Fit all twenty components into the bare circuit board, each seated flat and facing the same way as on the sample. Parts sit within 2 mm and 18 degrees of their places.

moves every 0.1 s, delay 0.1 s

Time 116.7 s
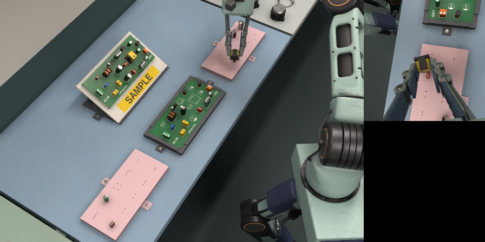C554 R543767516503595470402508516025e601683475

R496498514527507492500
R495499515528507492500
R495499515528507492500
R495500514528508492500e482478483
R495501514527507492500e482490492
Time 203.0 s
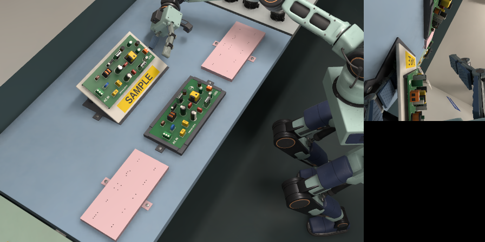C554 R480774511481516403561425475100e574743551

R498497495
R500499495
R503501496
R504502497
R503502498
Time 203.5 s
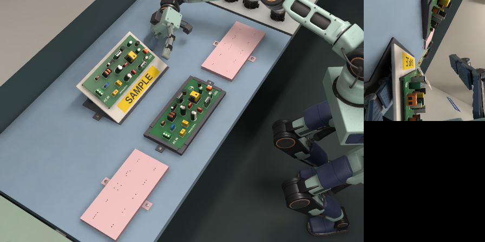C554 R480774509481516403561425475100e575741552

hold
hold
R501501502
R500501503
R500501505
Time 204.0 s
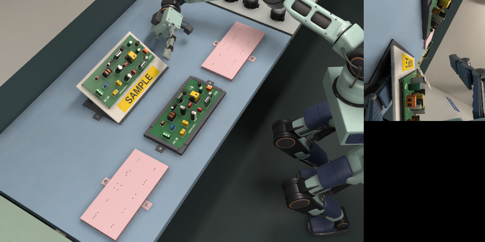C554 R480774509481516403562425475100e575741552

R500501505
hold
hold
R500500501
hold
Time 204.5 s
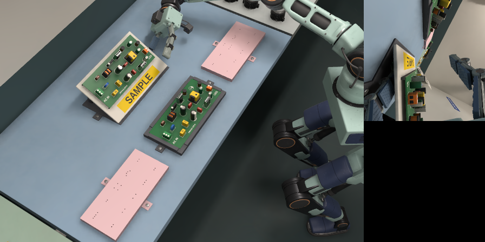C554 R480774510481516403562425475100e575742552

hold
R497498506
R495495515
R500494531498504498500
R507494544495508496500
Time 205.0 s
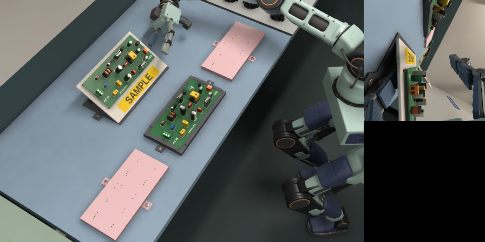C554 R479773517479516404560424474100e573745551

R510495541493510495500
R508499523494509495500
R505500510496506497500
hold
R500500500
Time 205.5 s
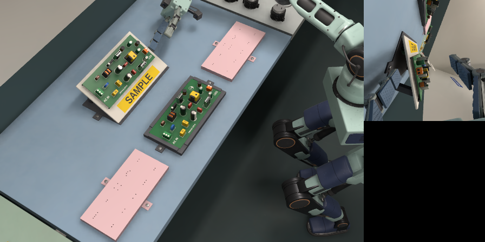C554 R483772530467509406551418474100e583743561

hold
R500500499501499500500
R496501492503495502500
R492501482505491505500
R490504466506490505500
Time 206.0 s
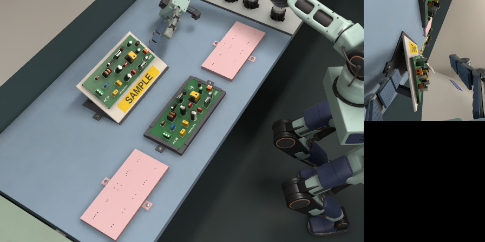C554 R481772526474512404556421474100e577746556

R491505456506491505500
R496504463
R501503476
R505503489500500500500
R506503494
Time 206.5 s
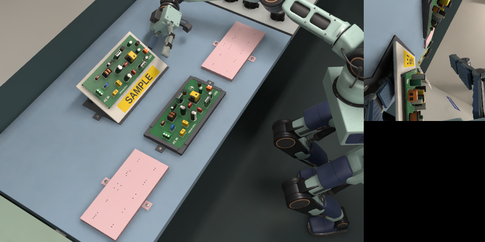C554 R480774510481516403562425475100e575743552

hold
hold
hold
R503501502
R504501505
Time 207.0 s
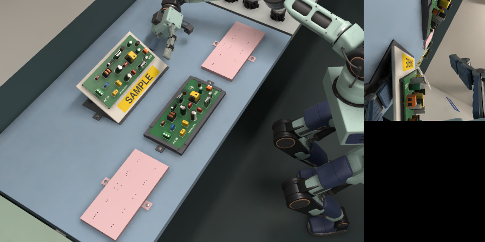C554 R481774509481516403562426475100e576742553

R505501507
R506501508
hold
hold
R505501506
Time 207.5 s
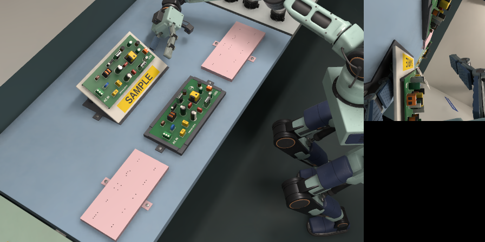C554 R481774510481515403563426476100e576742554

hold
hold
R504502506
R503503507
hold
R503504504
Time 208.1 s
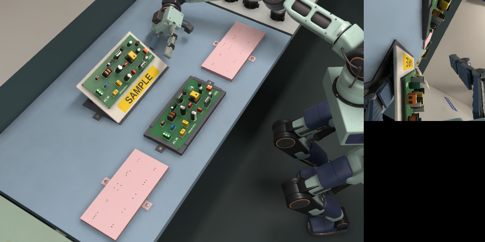C554 R481774511481515403563426476100e576743553

hold
hold
R499503501501500499500
R497502500501499501500
R497502498501499501500
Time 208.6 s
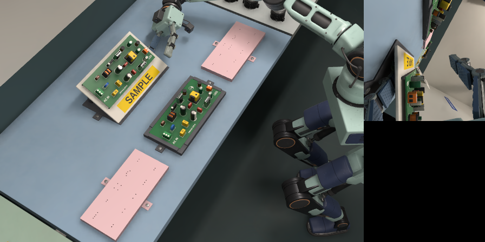C554 R481774511481516403564427476100e575744553

R498501496501498502500
R502501497
R504502498
R504501500
hold
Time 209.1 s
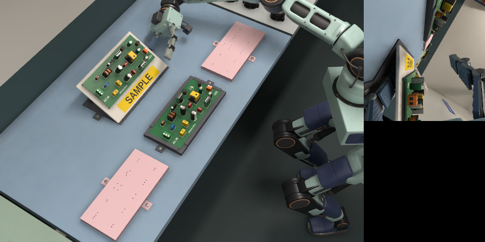C554 R481775510483516403566429476100e575744552

R502501500
hold
hold
R502501502
R502501504
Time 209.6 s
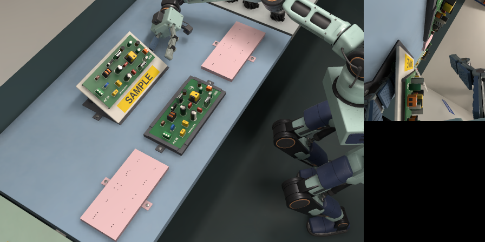C554 R481775510483516403567429476100e575744553

R502501506
R502501507
R502501505
hold
hold
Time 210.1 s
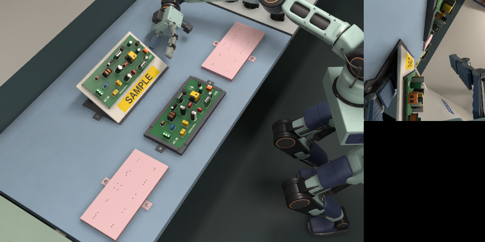C554 R481775512483516403567429477100e575745552

R499500503
R497498508500501498500
R498493527497506494500
R501489545495510490500
R505492542493512491500
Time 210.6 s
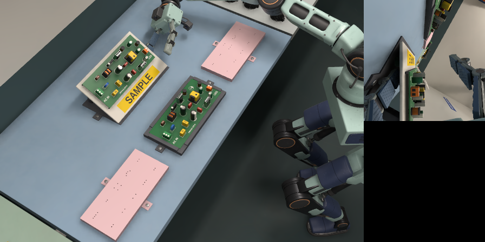C554 R481773520478514403561425475100e576747554

R507497525493511494500
R506499511496506496500
R502500503
R499501499500500500500
hold
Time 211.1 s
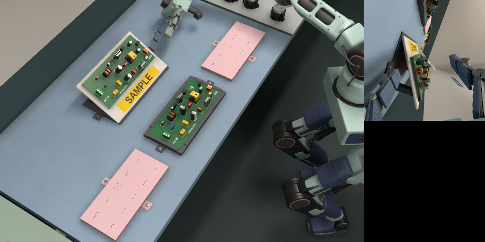C554 R483771530468510406551418474100e584744561

R499500499501499501500
R496500492503495503500
R493501482505491505500
R493505465507489509500
R495509456507489511500
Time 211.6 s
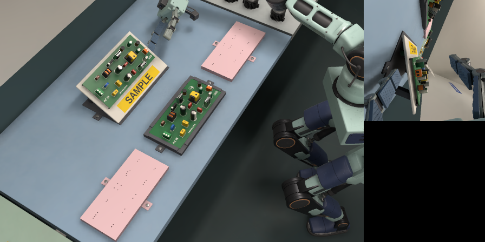C554 R481772524476513404558423474100e575748554

R499508464504493507500
R501506478e501489500
R504503491500500501500e504489504
R505502497e506493506
hold
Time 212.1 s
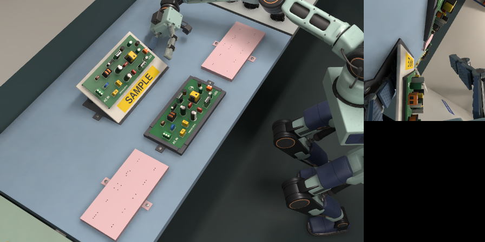C554 R481775510483516403567430476100e575744553

R502501500
hold
hold
R502501504
R502501507
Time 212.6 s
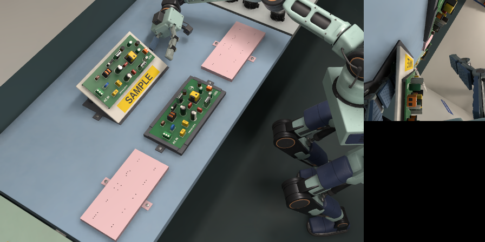C554 R481775510482516403568430476100e575744553

R502501509
R502501508
hold
hold
R501501502
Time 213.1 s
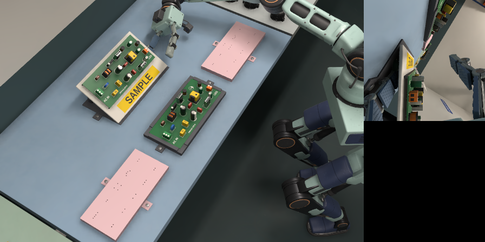C554 R482775513483516403568430477100e575745553

hold
hold
R500501502
R498500503
R497495517499503495500
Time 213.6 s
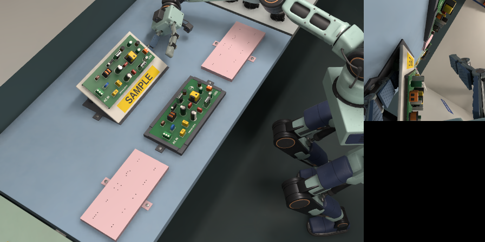C554 R481775513483516403568430477100e574746552

R498489538495509490500
R503490542493512490500
R507495531493511492500
R506498515495508495500
R503500506
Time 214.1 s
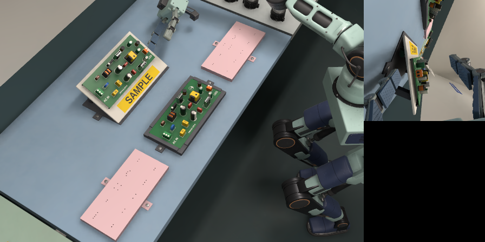C554 R483772529469511405552419474100e583744561

hold
R499500500500500500500
R500500500
R498500494502497502500
R493500487505492504500
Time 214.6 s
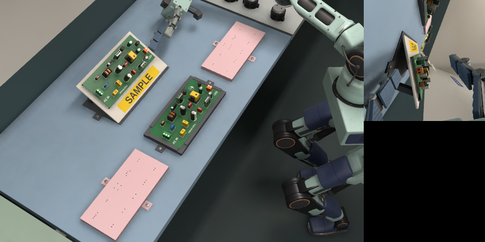C554 R483771530468510406551418474100e583744560

R492503473506489506500
R495507459506489508500
R498506460505491507500
R500505472
R503504485e504488504
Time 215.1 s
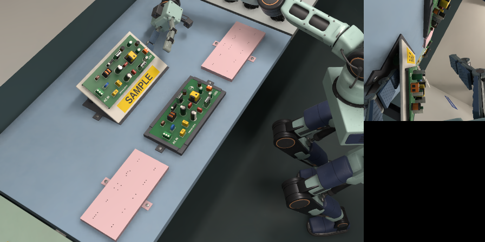C554 R480774513483517403565427476100e574746551

R504503495
R503502500
R502502501
hold
hold
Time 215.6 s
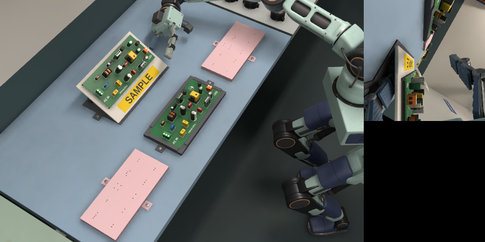C554 R481774510483516403565428476100e575744553

R502501504
R503501507
R503501510
R503501512
R503501513
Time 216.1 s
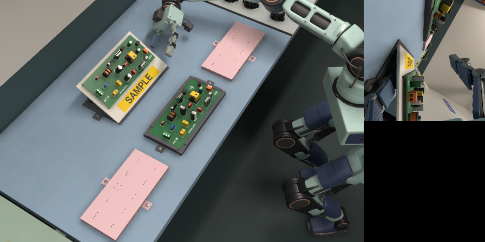C554 R482774514483516403565428476100e575745553

R503501512
R502501508
hold
hold
hold
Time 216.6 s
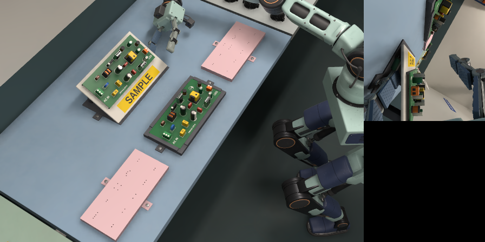C554 R483774517483517403565428476100e575746553

R498499501
R496496504499501499500
R495493517497505496500
R497492529495509493500
R502495530493512492500
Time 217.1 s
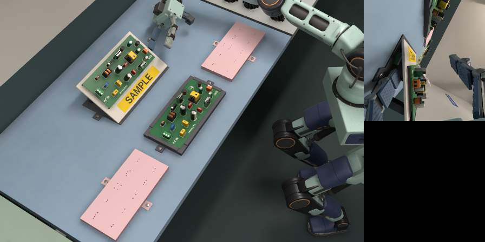C554 R481772524477514404558423475100e575748554

R506498521493511494500
R506499511496506497500
hold
hold
hold
R499501488504500504500
